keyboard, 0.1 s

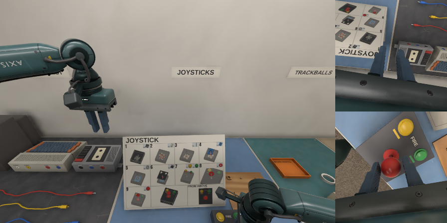R 226 541 166, -1 100 0, 36 0 93, 41. L -203 250 322, -1 100 0, -100 -1 9, 21. Base. Camera 629, 0 51 86, 100 0 0

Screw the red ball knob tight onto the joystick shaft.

R> q12
